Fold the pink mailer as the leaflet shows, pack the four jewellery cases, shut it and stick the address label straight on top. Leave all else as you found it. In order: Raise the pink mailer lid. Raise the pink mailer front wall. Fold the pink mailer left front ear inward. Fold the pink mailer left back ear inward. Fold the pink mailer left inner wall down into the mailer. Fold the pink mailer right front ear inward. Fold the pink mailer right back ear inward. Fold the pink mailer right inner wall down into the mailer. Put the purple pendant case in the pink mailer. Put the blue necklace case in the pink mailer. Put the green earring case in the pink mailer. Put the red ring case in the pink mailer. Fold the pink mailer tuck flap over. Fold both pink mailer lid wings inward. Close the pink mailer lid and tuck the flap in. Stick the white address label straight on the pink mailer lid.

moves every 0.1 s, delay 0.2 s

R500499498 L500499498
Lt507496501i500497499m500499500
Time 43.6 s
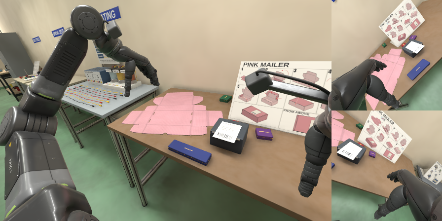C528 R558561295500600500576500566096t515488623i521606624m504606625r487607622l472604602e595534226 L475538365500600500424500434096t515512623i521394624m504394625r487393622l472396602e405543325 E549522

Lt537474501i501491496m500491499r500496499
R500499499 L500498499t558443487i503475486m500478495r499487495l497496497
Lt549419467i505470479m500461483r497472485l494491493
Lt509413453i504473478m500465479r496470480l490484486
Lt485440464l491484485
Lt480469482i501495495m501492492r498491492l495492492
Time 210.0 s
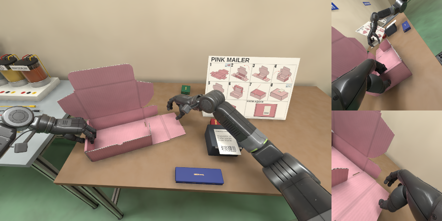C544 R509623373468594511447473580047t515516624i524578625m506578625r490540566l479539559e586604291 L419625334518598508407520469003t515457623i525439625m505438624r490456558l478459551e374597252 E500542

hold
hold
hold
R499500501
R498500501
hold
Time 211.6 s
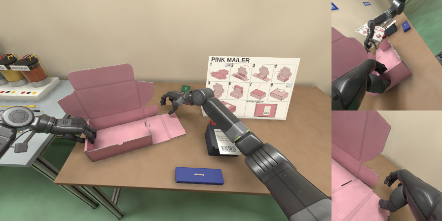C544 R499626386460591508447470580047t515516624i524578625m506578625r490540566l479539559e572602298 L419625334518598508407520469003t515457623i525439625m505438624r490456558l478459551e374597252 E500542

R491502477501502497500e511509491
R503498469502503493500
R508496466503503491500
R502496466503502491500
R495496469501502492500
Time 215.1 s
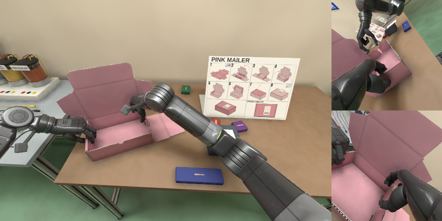C544 R469611358483598510446482582047t515516624i523578625m506578625r490540566l479539559e556600302 L419625334519598508407520469003t516456623i525438625m505438624r490456557l478459551e374597252 E500542

R538499508502485502500
R552499512502481503500
R551499511502480504500
R548502512503480504500
R543506513504480505500
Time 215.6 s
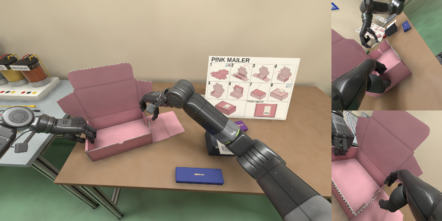C544 R481611360480597509434479572047t515516624i523578625m506578625r490540566l479539559e568600300 L419625334519598508407520469003t516456623i525438625m505438624r490456557l478459551e374597252 E500542

R538511514505481506500
R533516514505482506500
R530519515506482507500
R528522516506482507500
R527523516506482507500
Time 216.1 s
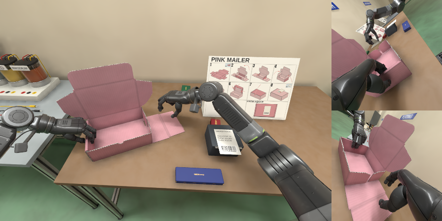C544 R502615366467594508415467542047t515516624i523578625m506578625r490540566l479539559e582600296 L419625334518598508407520469003t516456623i525438625m505438624r490456557l478459551e374597252 E500542

R525523515506483507500
R518522511506486506500
R511523508504491504500
R503520503502495502500
R499515501
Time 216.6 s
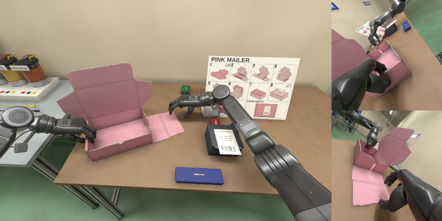C544 R513626373454589506412454515047t515516624i523578625m506578625r490540566l479539559e579601296 L419625334518598508407520469003t516457623i525438625m505438624r490456557l478459551e374597252 E500542

R495508499
R494503498
R493503497
R492503498
R492502498
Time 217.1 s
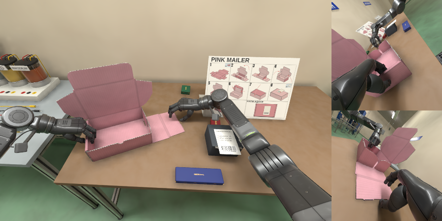C544 R512631373453588506413453512046t514517624i523578625m506578625r490540566l479539559e576602297 L419625334518598508407520469003t516456623i525438625m505438624r490456557l478459551e374597252 E500542

R492502498t501499501
R495501498
R497500499t502500501
R498500499t503501500
R498498499t504502500
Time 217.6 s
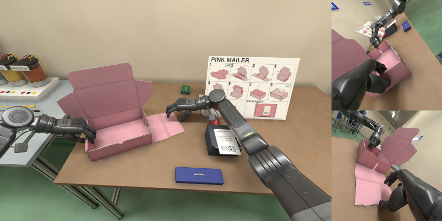C544 R510630372454588506412453512049t513514625i523578625m506578625r490540566l479539559e575603297 L419625334518598508407520469003t516457623i525438625m505438624r490456557l478459551e374597252 E500542

R498496499
R498494500t505504500
R498493500
R497491499t505506499
R495490498t505507499
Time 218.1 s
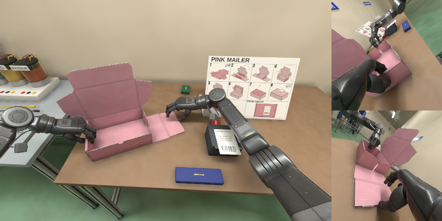C544 R509629372454588506412453511050t514512625i523578625m506578625r490540566l479539559e576603297 L419625334518598508407520469003t516457623i525438625m505438624r490456557l478459551e374597252 E500542

R493488497
R491487497t506509499
R490487496
R489486496t507512500
R490486496t507513500
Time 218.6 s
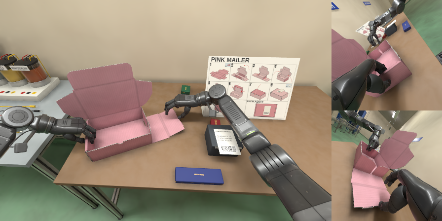C544 R508624371454589507412453511052t513510624i523578625m506578625r490540566l479539559e576602297 L419625334518598508407520469003t516457623i525438625m505438624r490456557l478459551e374597252 E500542

R489488496t508514500
R488490496t508514499
R487493496t508514499
R488495496
R496503499t507513499
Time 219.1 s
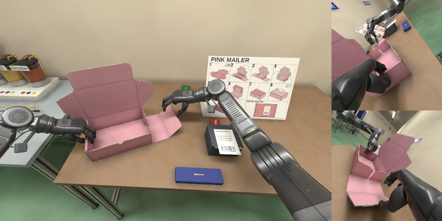C544 R505617370454589507412454511049t514513625i523578625m506578625r490540566l479539559e576600298 L418625334518598508407520469003t516457623i525438625m505438624r490456557l478459551e374597252 E500542

R504511502
R511518505
R512518505
R513513505t504506499
R513506505499501500500t503504499
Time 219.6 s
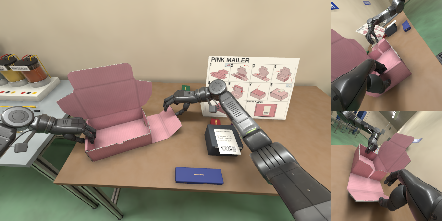C544 R507619371454589506412454511042t517520624i523578625m506578625r490540566l479539559e577600298 L418625334518598508407520469003t516457623i525438625m505438624r490456557l478459551e374597252 E500542

R515503506495506497500t501501500e510495500
R517503507491511494500t496493501
R517504507489514493500t495492501
R516504507488514493500t496493500
R517505507488514492500t498496500
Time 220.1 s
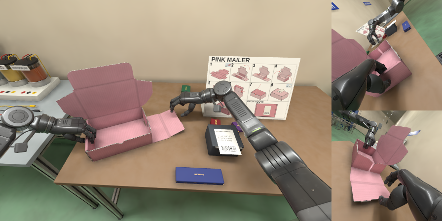C544 R515622373459591503412459523041t518521624i523578625m506578625r490540566l479539559e580599298 L419625334518598508407520469003t516457623i525438625m505438624r490456557l478459551e374597252 E500542

R517505507488514492500
R517506507488514492500
R515505506489513493500
R510503504493509495500
R504501502
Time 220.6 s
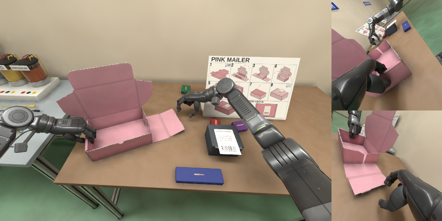C544 R524625376470595492417478551047t515516624i523578625m506578625r490540566l479539559e584595298 L419625334518598508407520469003t516457623i525438625m505438624r490456557l478459551e374597252 E500542

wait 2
R500500501
R500501501499501500500
R499508500496505499500
R498515499492509499500
R497520498490511499500
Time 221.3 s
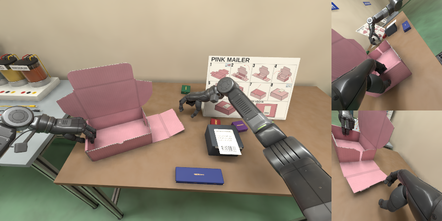C544 R526626377473596489420483557047t515516624i523578625m506578625r490540566l479539559e585594298 L419625334518598508407520469003t516457623i525438625m505438624r490456557l478459551e374597252 E500542

R495519497490511499500
R485511493493507499500
R476499491
R478488492
R484482494i502502500
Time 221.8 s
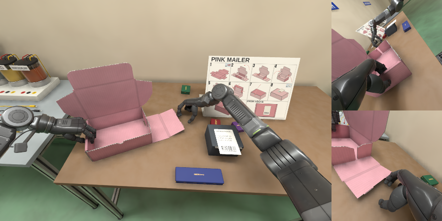C544 R523633375472594480429493570047t515516624i523578625m506578625r490540566l479539559e583597297 L419625334518598508407520469003t516457623i525438625m505438624r490456557l478459551e374597252 E500542

R485479493500498501500i502505501
R483477493501496501500i503505501e500492505
R481474493501495501500i503505501
R478469493502494501500i503505500
R474467492503492501500
